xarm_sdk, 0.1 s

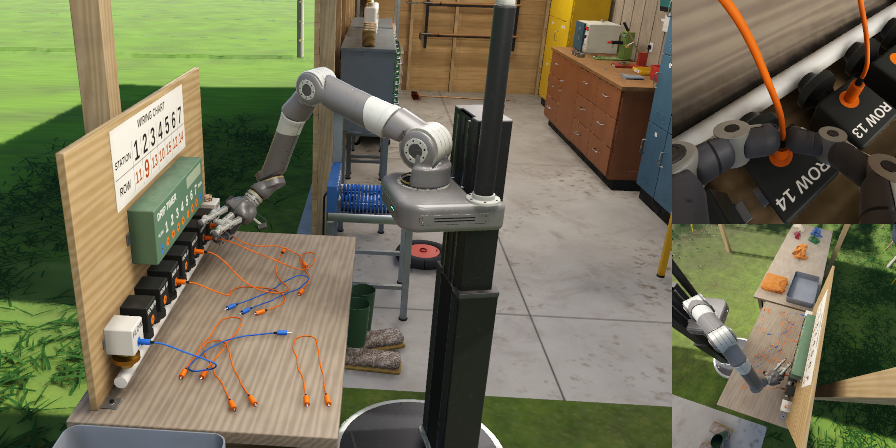R 657 -294 120, 69 40 -61, 16 73 66, 2, tips 0 -15 157, 30 117 163, 0 10 160, -30 115 165. Base. Camera 589 1739 1005, -15 -91 -38, -99 15 3
arm.set_servo_cartesian([657.4, -294.5, 119.9, 132.6, 26.2, 141.9])
arm.set_gripper_position(10)
arm.move_thumb(0.0, -14.7, 157.3)
arm.move_index(30.3, 116.9, 162.8)
arm.move_middle(0.0, 10.3, 159.6)
arm.move_ring(-30.3, 114.8, 165.4)
base.move(0.0, 0.0, 0.0)

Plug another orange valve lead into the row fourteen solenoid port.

arm.set_servo_cartesian([660.2, -295.2, 121.3, 132.5, 26.3, 141.9])
arm.set_gripper_position(0)
arm.move_thumb(0.0, -3.2, 151.2)
arm.move_index(30.3, 109.1, 168.2)
arm.move_middle(0.0, -7.2, 148.6)
arm.move_ring(-30.3, 108.6, 169.7)
